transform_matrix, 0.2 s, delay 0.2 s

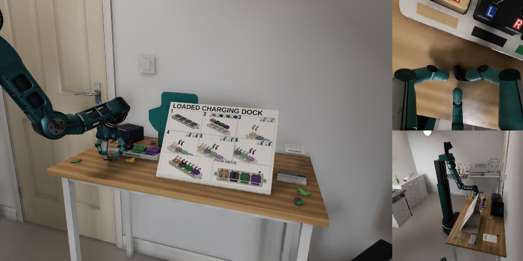R 481 -76 11, 0 0 -100, -15 -99 0, 34, tips 0 -25 136, 22 13 137, -22 13 136. Base. Camera -416 -767 446, 91 31 -27, 33 -94 3
matrix: 0.989 -0.150 0.000 0.481 -0.150 -0.989 -0.003 -0.076 0.000 0.003 -1.000 0.011; gripper: 0.034; thumb: 0.000 -0.025 0.136; index: 0.022 0.013 0.137; middle: -0.022 0.013 0.136
base: 0.000 0.000 0.000

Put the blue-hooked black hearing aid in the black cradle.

matrix: 0.991 -0.133 0.000 0.482 -0.133 -0.991 -0.003 -0.077 0.000 0.003 -1.000 -0.002
